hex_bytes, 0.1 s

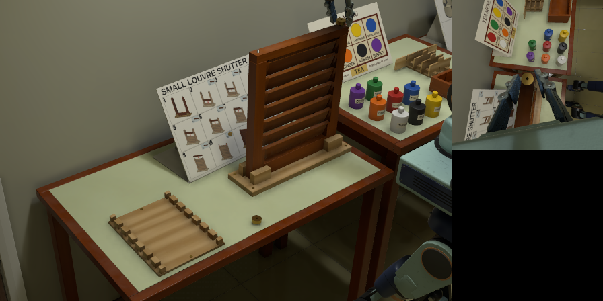R 341 710 1800, 28 85 45, 85 0 -52, 37. Base. Camera 1169, 0 55 84, 100 -1 0

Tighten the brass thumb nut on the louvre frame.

80B80180788C6EB6A7BB3800800800
